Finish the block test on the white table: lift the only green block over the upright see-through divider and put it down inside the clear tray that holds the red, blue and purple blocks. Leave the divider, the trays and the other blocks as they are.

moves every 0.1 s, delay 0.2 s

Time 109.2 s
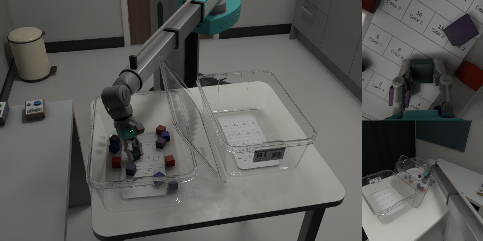C536 R463705476528590467424500436028e458660516

hold
hold
hold
hold
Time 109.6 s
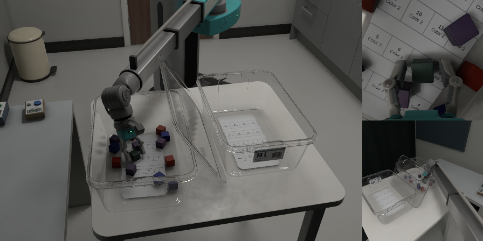C536 R463705476528590467424500436042e458660516

R500498500
R500494500e500495499
R500489500e500489499
R500483500e499483500
R500477500e499480500
R500472500e498478502
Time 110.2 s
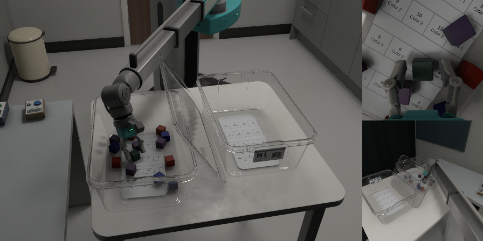C536 R463701476528590467424500436042e458656516

R500471500e498478502
R500471500e498478501
R500472500e499478500
R500473500e500478500
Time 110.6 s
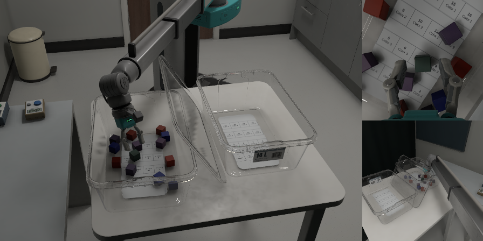C536 R463691476529590466424500436042e457646517

R500472500e500478500
R500473500e500478500
R500473500e500478500
R500473500e500478500
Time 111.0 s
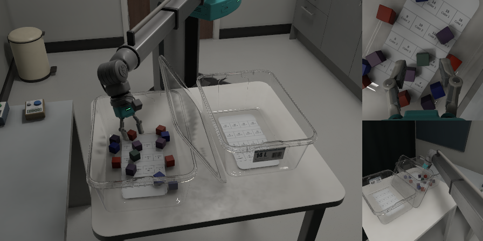C536 R463681476529590466424500436042e457636517

R501472500e500478500
R500473500e500478500
R500473500e500478500
R500475500e500478499
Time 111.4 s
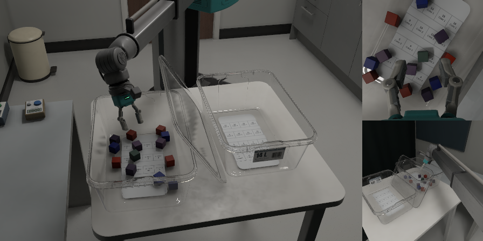C536 R463671476529590466424500436042e457626517

R500480500e501479498
R500487500e501487498
hold
hold
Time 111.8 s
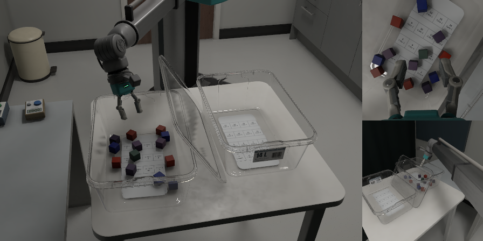C536 R463662476528590467424500436042e458618516

R500501500500500500528
hold
hold
hold
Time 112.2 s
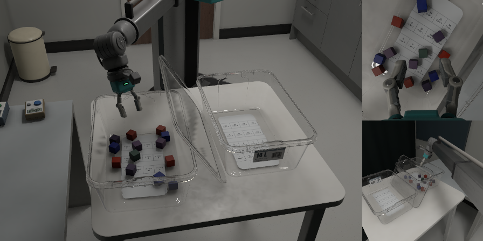C536 R463662476527590467424500436044e458618516

hold
hold
hold
hold
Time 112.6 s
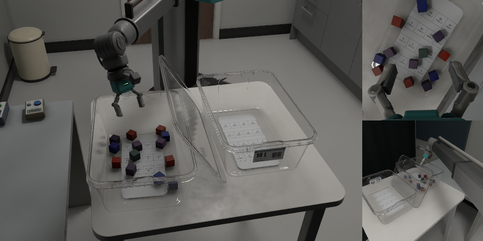C536 R463662476527590467424500436070e458618516

hold
hold
hold
hold
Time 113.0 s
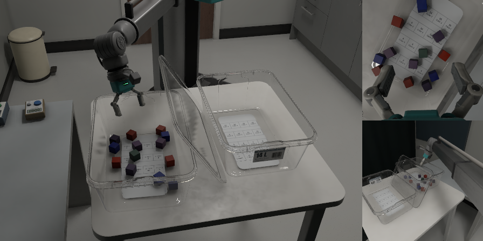C536 R463662476527590467424500436070e458618516

hold
hold
hold
hold
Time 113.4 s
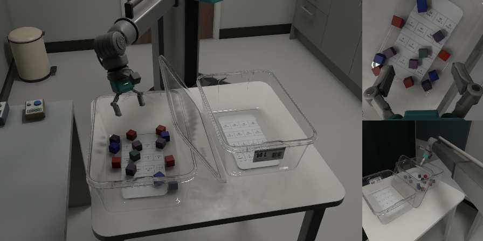C536 R463662476527590467424500436070e458618516

done
